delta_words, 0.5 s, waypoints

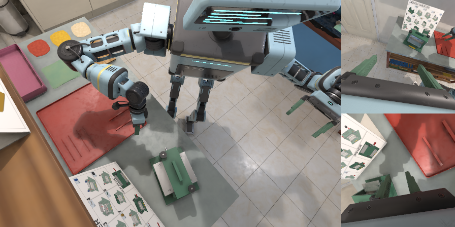R -91 789 266, -8 92 -38, -27 35 90, 39. L 565 595 242, -58 62 -52, -68 -1 74, 110. Base. Camera 947, 8 91 40, 100 -9 0

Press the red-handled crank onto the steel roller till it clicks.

R left 163 down 30 away 102 tipaway 11 ccw 23 tipleft 19 close 2 L right 0 tipaway 0
